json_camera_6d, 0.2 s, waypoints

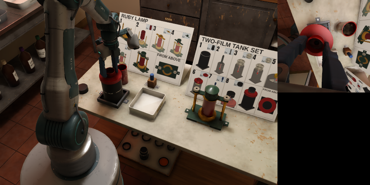R -114 -107 1220, 4 72 69, 79 -45 42, 49. Base. Camera 945, -5 -71 -70
{"arm": {"position": [-0.114, -0.107, 1.220], "rotation": [-0.612, -0.530, 0.587, 0.790, -0.449, 0.417], "gripper": 0.049}, "base": [0.000, 0.000, 0.000]}

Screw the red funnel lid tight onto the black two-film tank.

{"arm": {"position": [-0.111, -0.103, 1.216], "rotation": [-0.402, -0.625, 0.669, 0.915, -0.305, 0.264], "gripper": 0.039}, "base": [0.000, -0.001, 0.000]}
